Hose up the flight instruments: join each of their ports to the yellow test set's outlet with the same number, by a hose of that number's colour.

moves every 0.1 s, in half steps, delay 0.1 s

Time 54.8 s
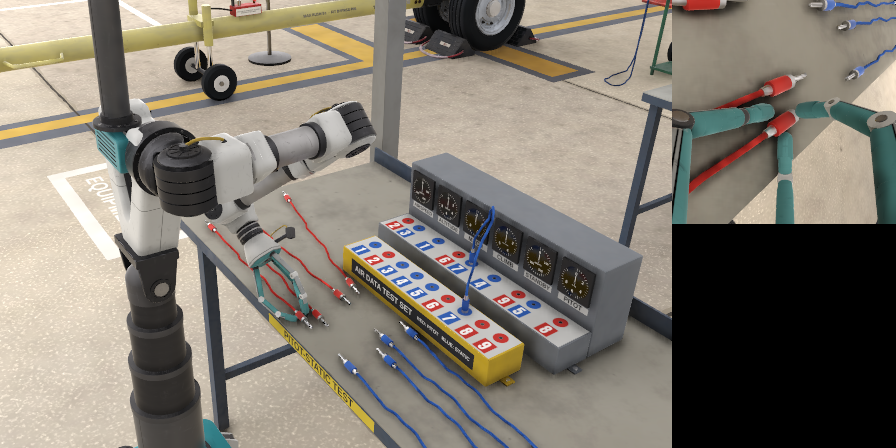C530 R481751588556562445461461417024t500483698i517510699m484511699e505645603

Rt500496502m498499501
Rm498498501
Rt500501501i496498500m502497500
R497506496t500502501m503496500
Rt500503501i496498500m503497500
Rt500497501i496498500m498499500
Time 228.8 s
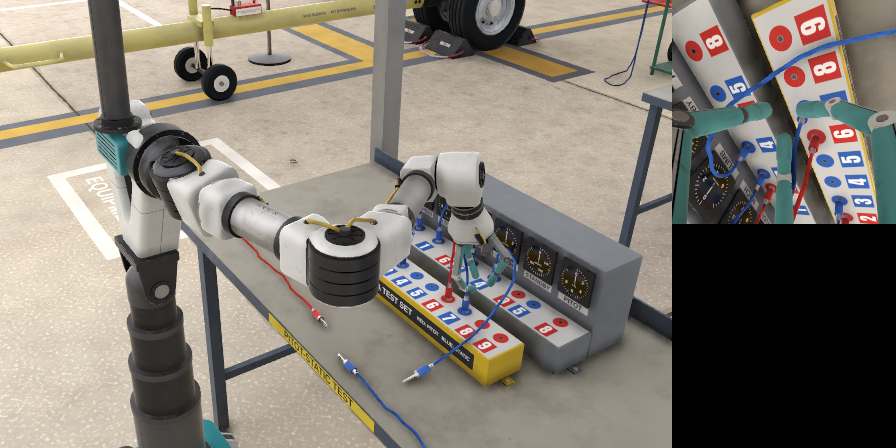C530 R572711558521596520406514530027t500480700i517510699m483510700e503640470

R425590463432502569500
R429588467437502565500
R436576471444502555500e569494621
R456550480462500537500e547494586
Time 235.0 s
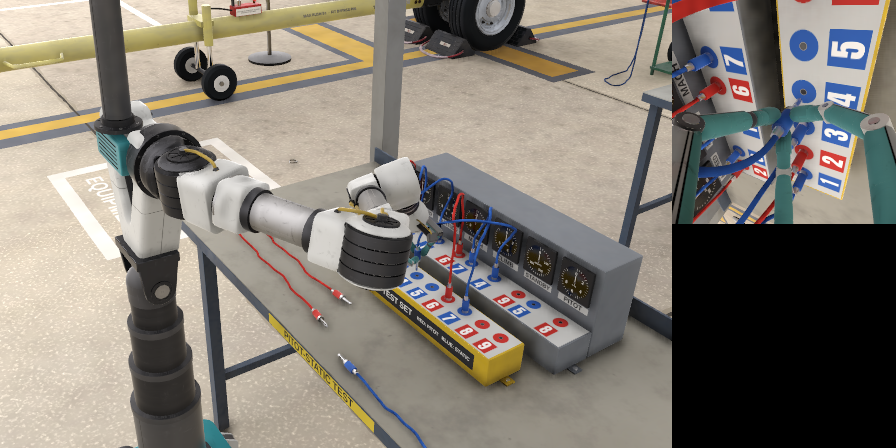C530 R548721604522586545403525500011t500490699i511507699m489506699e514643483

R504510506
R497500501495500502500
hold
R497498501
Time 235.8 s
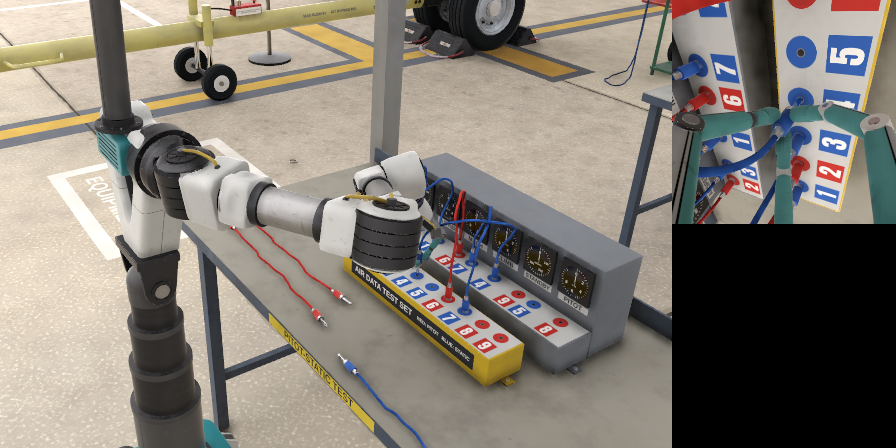C530 R549724605520591538402522498011t500490699i511507699m489506699e518641490

R497508510
R496506507
R496506503
R497506501
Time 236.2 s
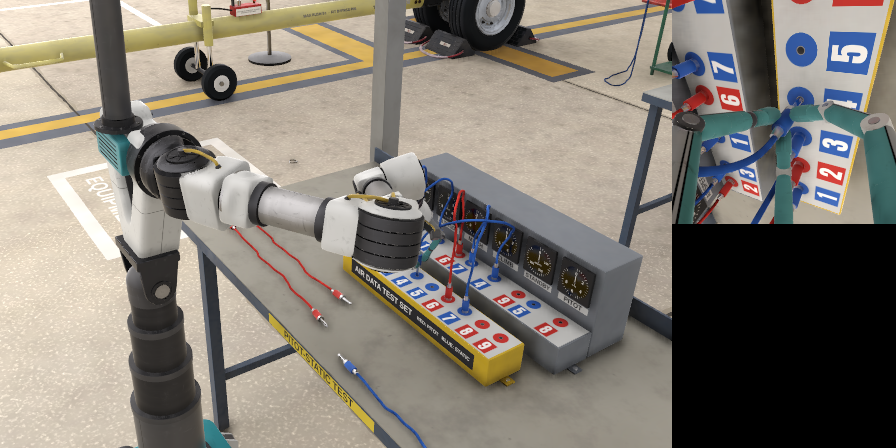C530 R549726606520591537402522498011t500490699i511507699m489506699e519641491

R497508501
R497506501
hold
hold
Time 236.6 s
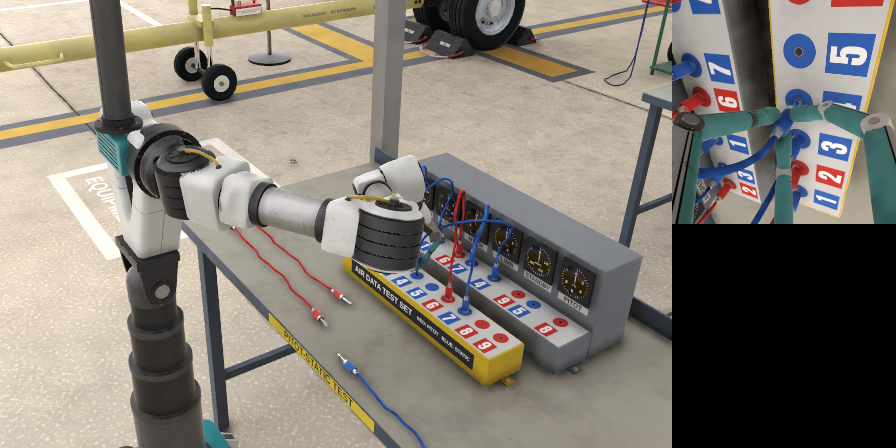C530 R548727606520591537402522498011t500490699i511507699m489506699e519642491

R497502501t500517494i480488491m522488491
R496504500t500521491i475485488m527485487
R496510500t500522491i474484487m528484487
R497514501m528484486
R497518501i474484487
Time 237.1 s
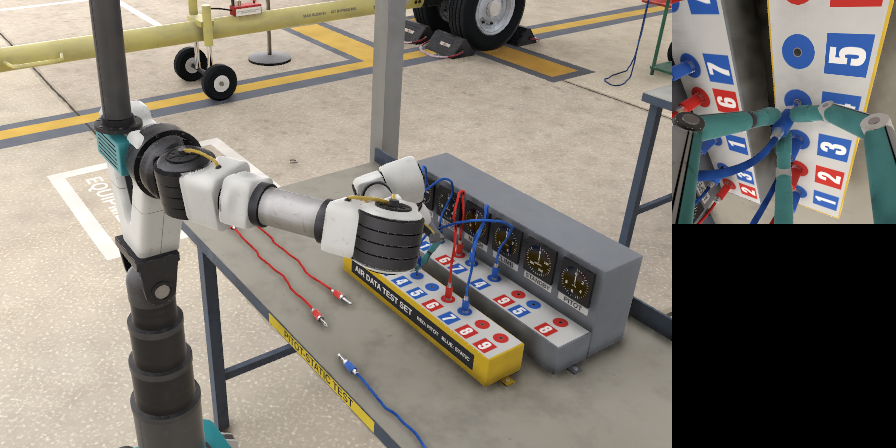C530 R548727606520591538403522498010t500490698i510507698m489506699e519642491

R499522502
R499522502
R498518504
R498518504
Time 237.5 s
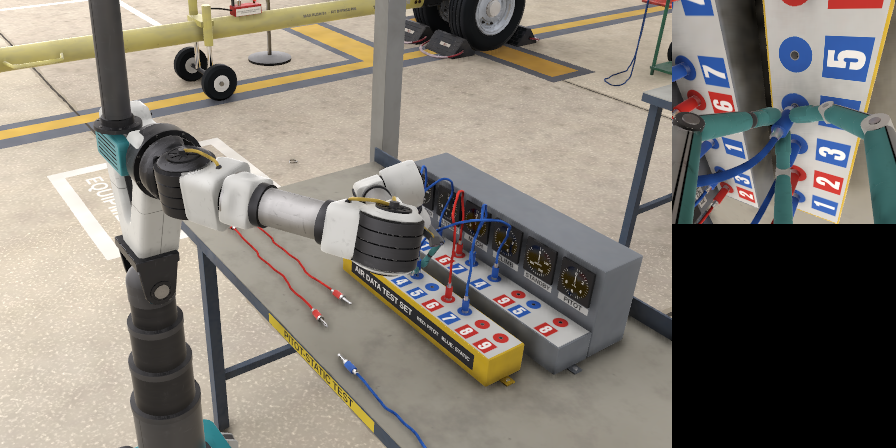C530 R548729606520590538403522498010t500490698i510507698m488506699e519643491

hold
hold
hold
R498522504t500525490i471482486m533483484
R498528504t500525489i470482485
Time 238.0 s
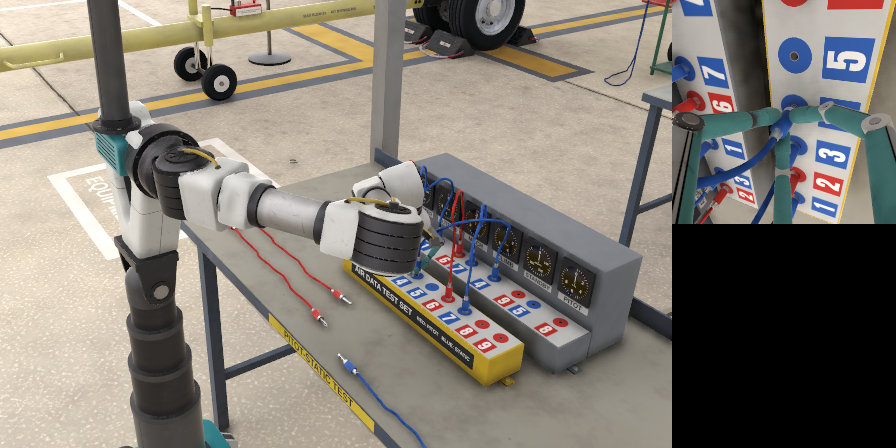C530 R548730606520590538403522498010t500490698i510507697m488505698e519643491

R498536504m534482483
R497544505
R497538505
R497538505
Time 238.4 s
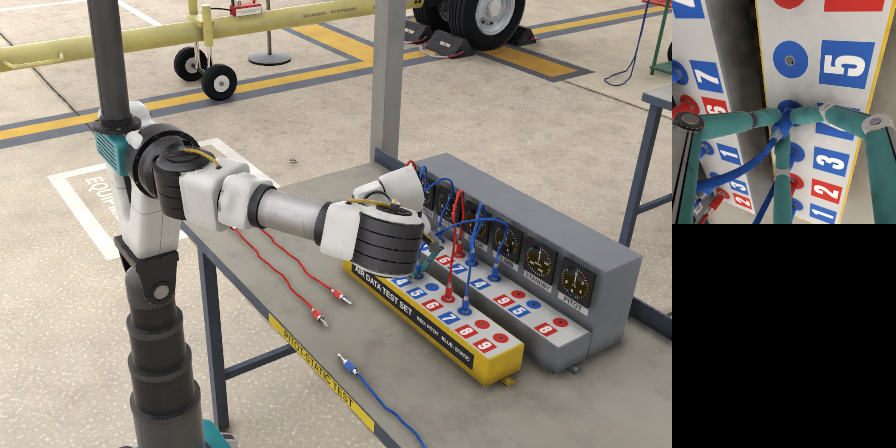C530 R549733606520590538403522498010t500491698i509507697m488505698e520644492

hold
R501532507
R501518507
R499504506
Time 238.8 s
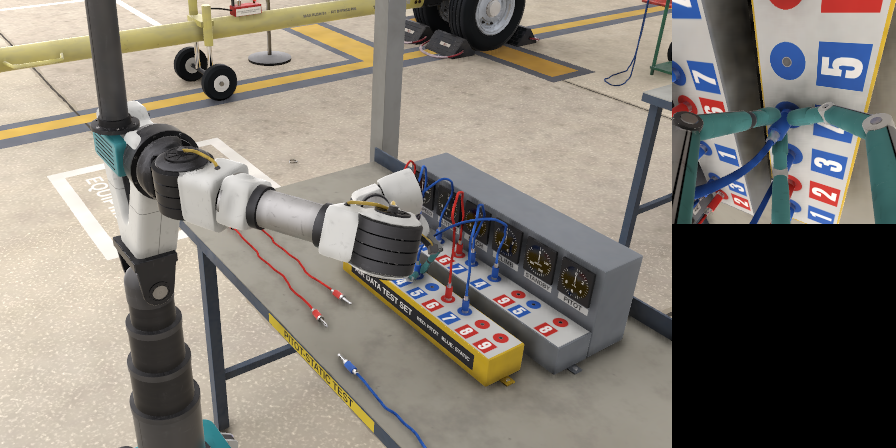C530 R548733606521590538403523498010t500490698i507506695m487503698e520645492

R499500506
hold
hold
hold
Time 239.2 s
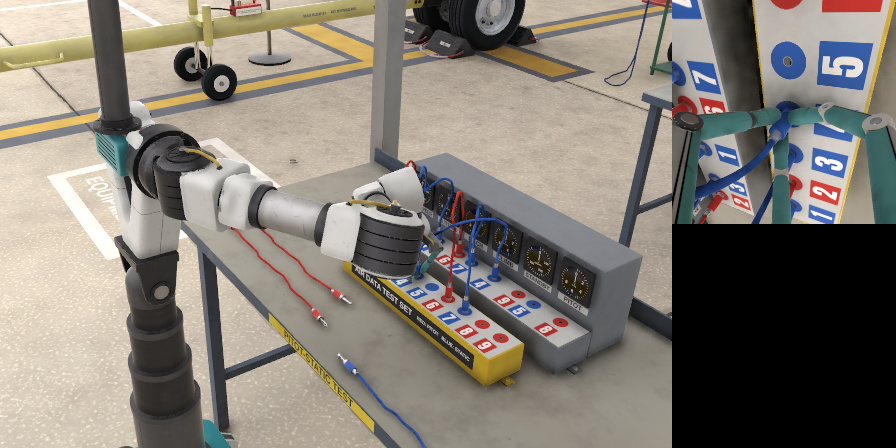C530 R548733606520591537402522498010t500490698i508506696m487504699e520645492

R498500504i473482487m534484483
R497494501498500499500t500517493i481487492m526489489
R494484495494500504500t500502499i496496500m509498497
R489474486488500505500t500491501i508503503m497505500
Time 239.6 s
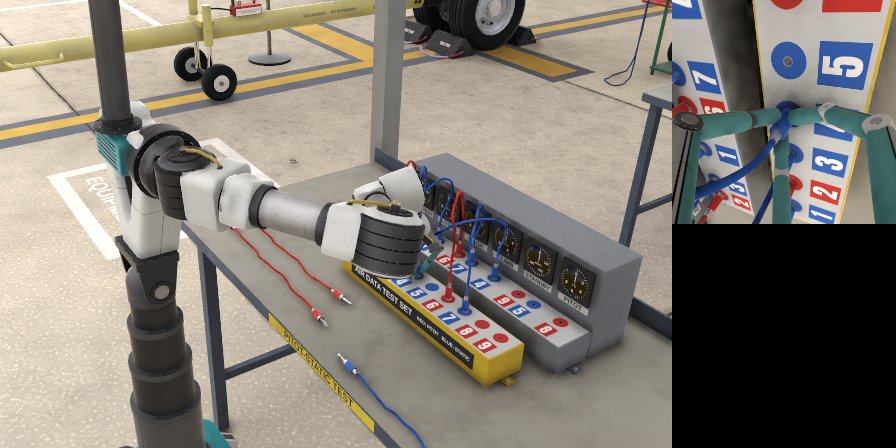C530 R548733606519591537402522498010t500490698i508507696m487504699e520644492

R481464466481500511500t500490502i510504503m496506501
R469458446473500514500t500490502i510505503m496505501
R451458433465498516500t500496501i504502501m497502500e499462497
R434458436457494514500t500500499m499500500e505458513
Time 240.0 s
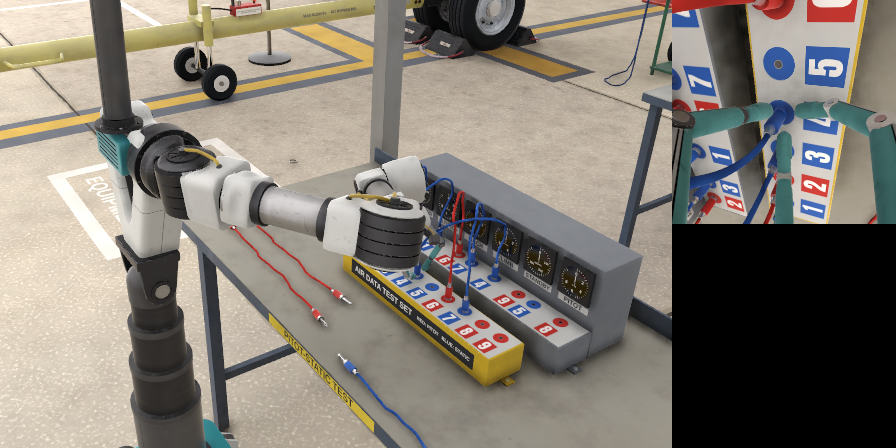C530 R546729601515595529401517496027t500480700i517510700m483510700e520641492

R410452466445476502500t500502500e527448567
R389450503434454485500t500501500e548438638
R379470541425438476500i499500500m501500500e560440708
R374496560420432476500e551456757
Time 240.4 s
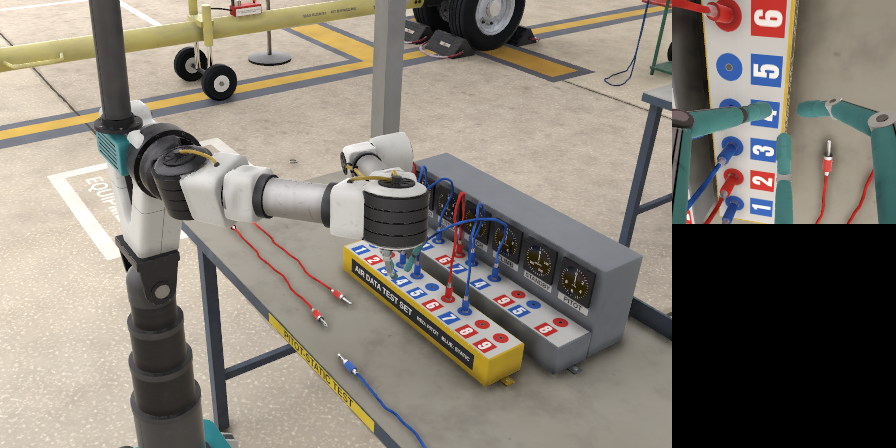C530 R533722592511599504402511482028t500480700i518510700m482510700e523633500

R364516558419436482500
R348526545420440490500
R340534530424446496500
R341544519426450501500
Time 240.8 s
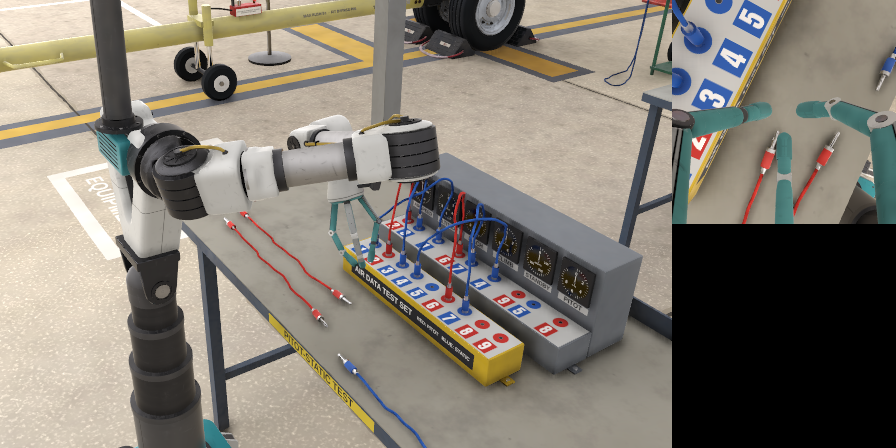C530 R513722599527590466417504444027t500480700i517510700m483510700e529627545

R361564509430456506500e418542727
R384584500436464508500e396530710
R417594492447474507500e400530667
R443590489462482505500e420548617
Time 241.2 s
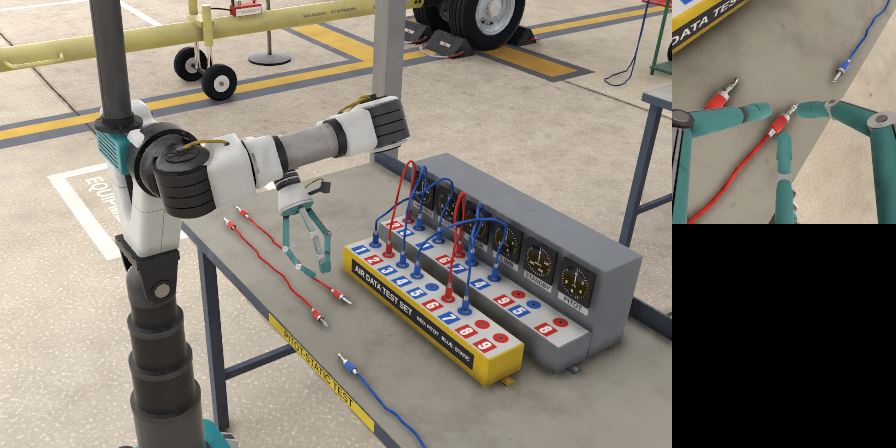C530 R490731600538572441435475428027t500480700i517510700m483510700e518633585

R467564490478490505500e454546562
R484536492
hold
R498502499
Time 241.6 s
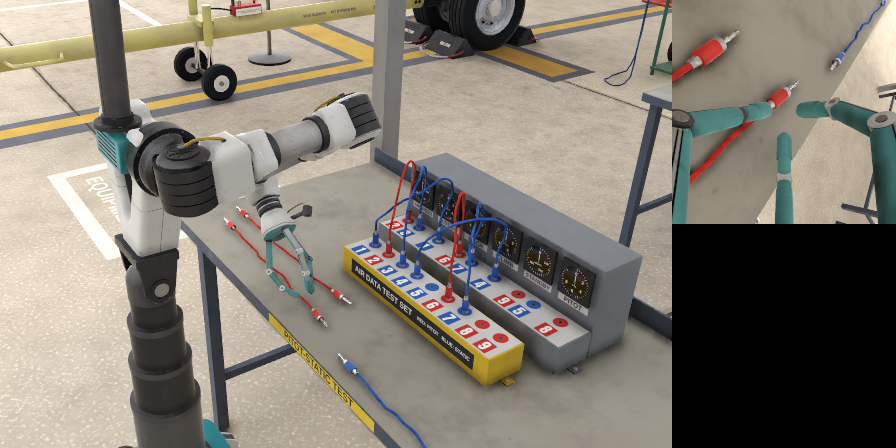C530 R483743597541561432442460429027t500480700i517510700m483510700e507640601

hold
hold
hold
R515508483500504500500
R533518465500508500500
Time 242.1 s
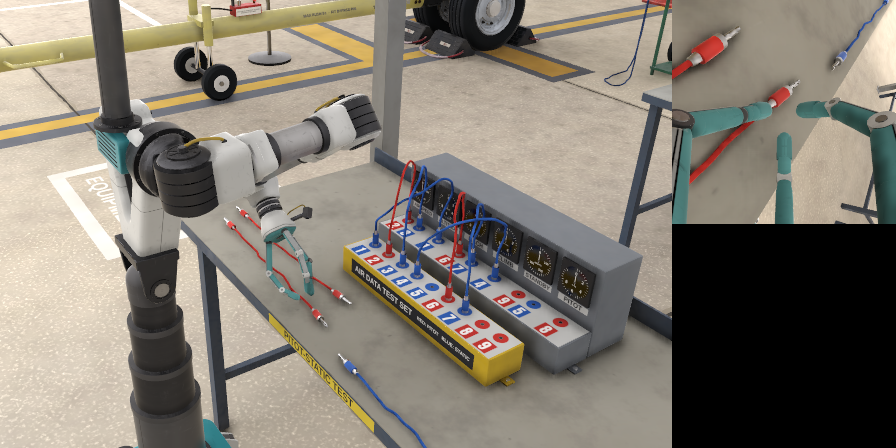C530 R483743597541561432442461429027t500480700i517510700m483510700e508640600

R543528454500510500500
R538532459500508500500
R526534470
R512532484500502500500
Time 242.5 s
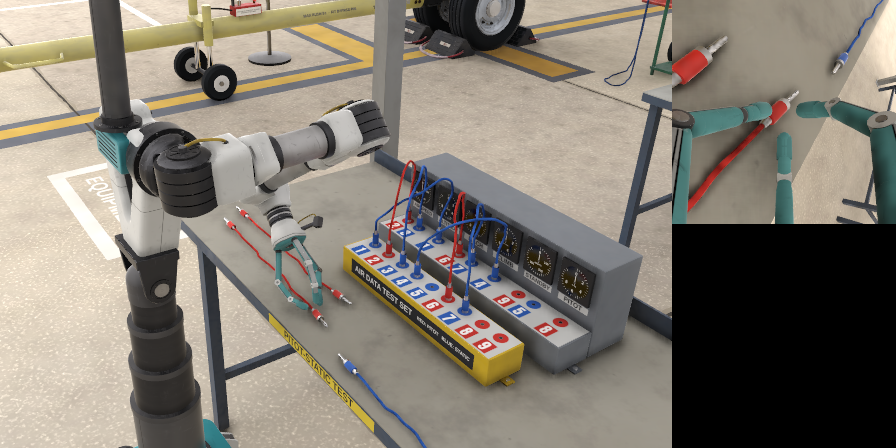C530 R489748590537561430438460432027t500480700i517510700m483510700e513642594

R504524493
R499512497
hold
Rt500497501m499499500
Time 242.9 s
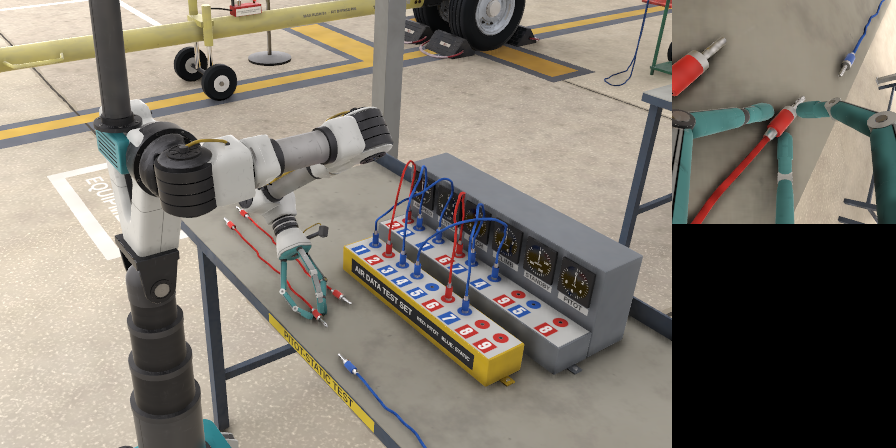C530 R491751589537561430438461432025t500482699i517510700m484511700e513644594

hold
Rt500496501m498498500
Rt500502501i495497500m503496500
hold
Rt500503501i495497500m503497500
Rt500498501i495497500m499499500
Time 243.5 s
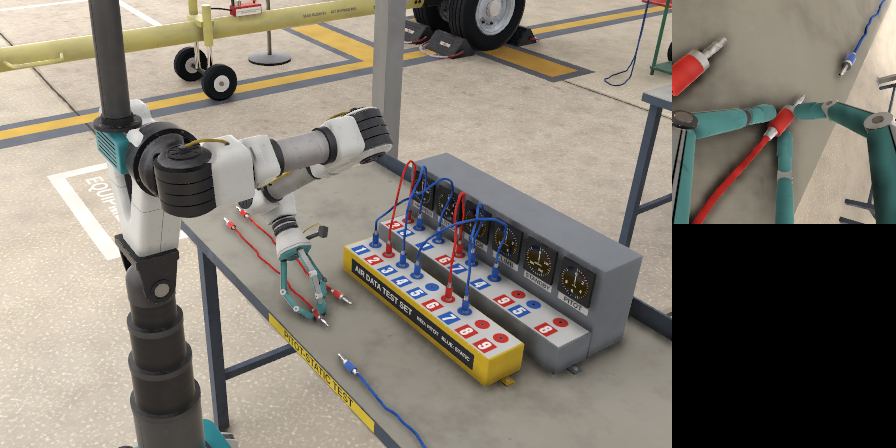C530 R491751589537561430438461432018t500486699i513508700m486509699e513644594

Ri495497500
Rt500501500i497498499m503497499
Rt500506498i494496496m508494497
Rt500508497i492495495m511493496
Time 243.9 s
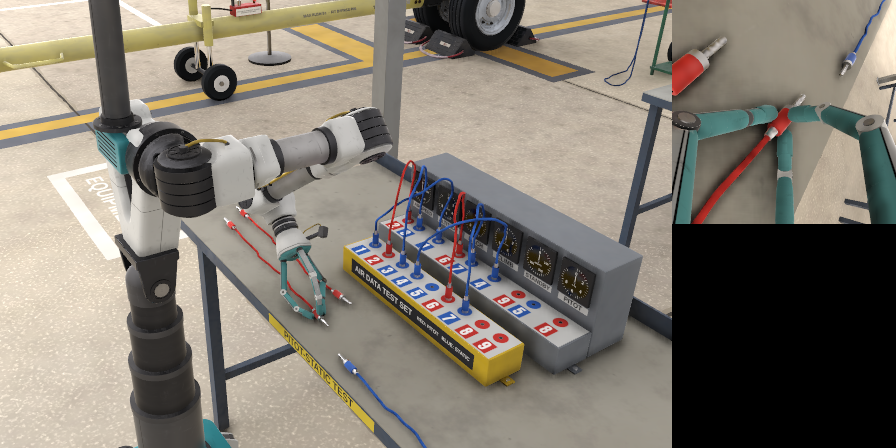C530 R491751589537561430438461432014t500486699i509506700m487509699e513644594

Rt500507498
Ri493496498m509493497
Rm508492497
hold
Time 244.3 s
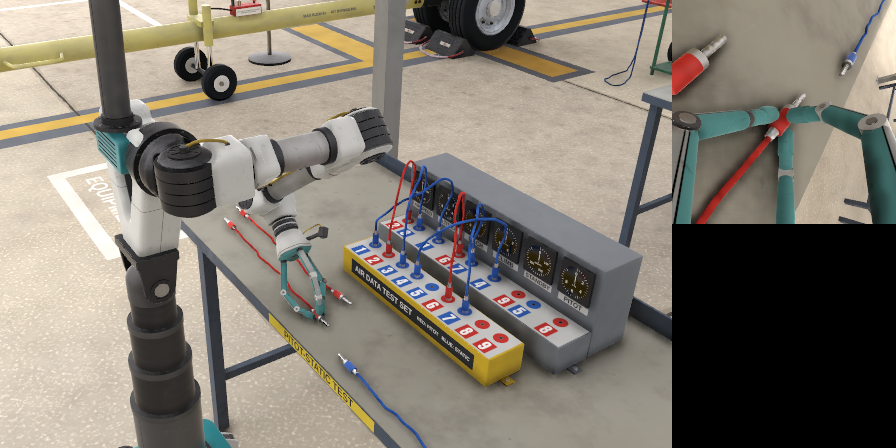C530 R491751589537561430438460432011t500488698i508505698m489509699e513644593

hold
R502458501e507464490
R510414503e512426479
R530370511501502498500t500506498i496499499m506493497
R547350517t500505499i498500500m505494498
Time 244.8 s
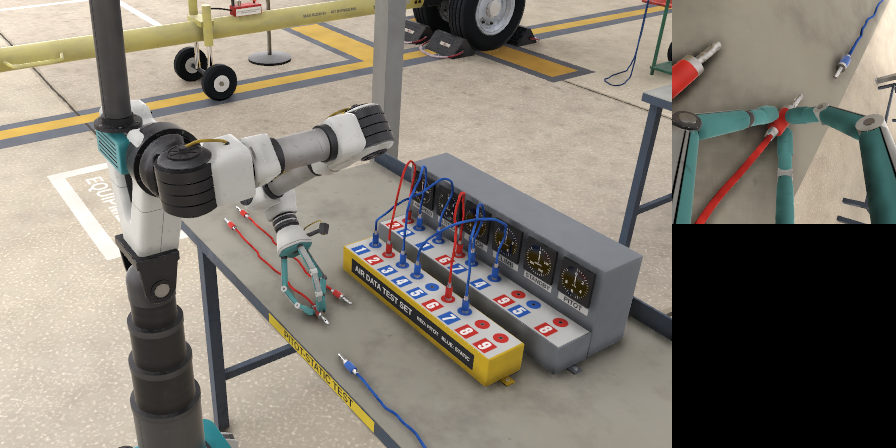C530 R491746589537562430438460432011t500487699i507504698m488508699e514640592

R563340522503504495500
R570338521504506493500t500506498i497499499m506493497e497362443
R573338516505510489500i496498498m508492496e484354443
R571338506504512487500t500508497i495497498m509492496e477360437
